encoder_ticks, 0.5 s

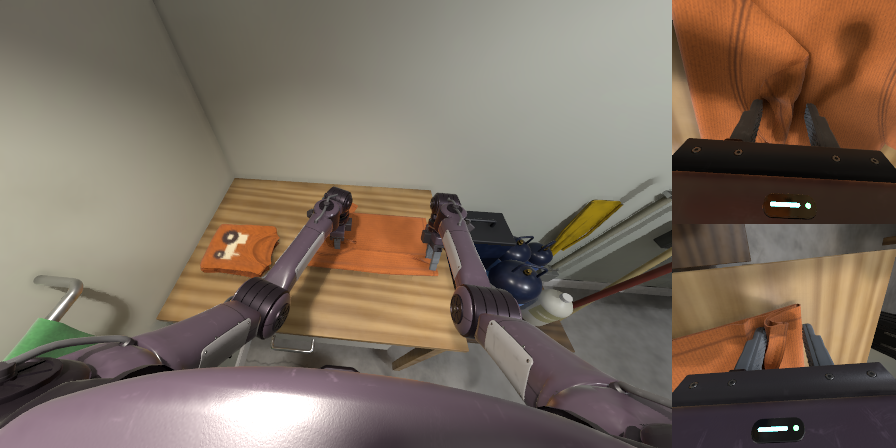R joints 39 5 2 41 -1 -110 -94, 523 -284 468, -50 0 -87, -87 0 50, 43. L joints 34 -11 -16 50 -2 -86 -69, 591 39 466, 0 0 -100, 100 -1 0, 50. Torso joints 850. Base. Head 5 52. Camera 130 6 1154, 61 5 -79, 9 -100 0
2490,2104,2076,2519,2038,795,973,43,2439,1921,1865,2622,2025,1066,1264,50,850,0,0,2048,2105,2639

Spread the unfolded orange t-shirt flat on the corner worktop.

2375,2096,2093,2724,2036,810,974,43,2386,1941,1842,2712,2027,1067,1272,50,850,0,0,2048,2107,2639
